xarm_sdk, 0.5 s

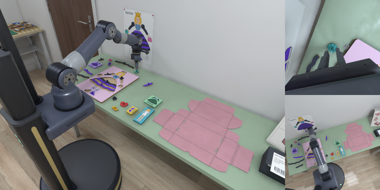R 700 42 51, 1 -1 -100, -69 -72 0, 24. Base. Camera -288 -776 763, 63 48 -61, 62 -79 2
arm.set_servo_cartesian([699.6, 42.0, 51.1, 179.9, -0.6, -43.8])
arm.set_gripper_position(185)
base.move(0.0, 0.0, 0.0)

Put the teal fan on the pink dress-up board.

arm.set_servo_cartesian([700.3, 42.3, 35.3, 179.9, -0.7, -44.0])
base.move(-0.1, 0.0, 0.0)
